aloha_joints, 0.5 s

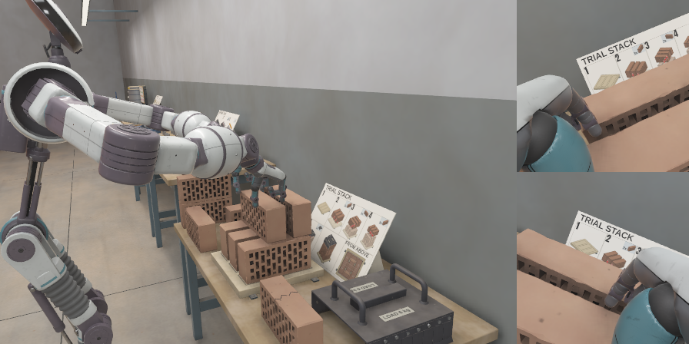R joints 68 74 -66 112 55 -46 53, 667 -357 299, 2 24 -97, 100 -4 1, 54, tips 21 8 153, 21 110 155, 8 55 92. L joints 89 21 -91 102 37 -67 90, 685 -165 297, -2 -25 -97, -100 9 -1, 52, tips 21 -8 154, 21 -107 155, 9 -55 95. Torso joints 525. Base. Camera 53 -1561 752, 42 87 -25, 90 -44 -5
[1.562, 0.374, -1.588, 1.787, 0.649, -1.174, 1.568, 0.44, 0.021, -0.008, 0.154, 0.021, -0.107, 0.155, 0.009, -0.055, 0.095, 1.181, 1.284, -1.155, 1.955, 0.966, -0.795, 0.931, 0.45, 0.021, 0.008, 0.153, 0.021, 0.110, 0.155, 0.008, 0.055, 0.092, 0.525, 0.000, 0.000, 0.000]

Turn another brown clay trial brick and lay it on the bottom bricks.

[1.655, 0.582, -1.606, 1.814, 0.884, -0.972, 1.141, 0.44, 0.021, -0.008, 0.154, 0.021, -0.107, 0.155, 0.009, -0.054, 0.094, 1.175, 1.307, -1.152, 2.105, 0.912, -0.729, 0.850, 0.44, 0.021, 0.008, 0.153, 0.021, 0.107, 0.155, 0.008, 0.055, 0.092, 0.525, 0.000, 0.000, 0.000]
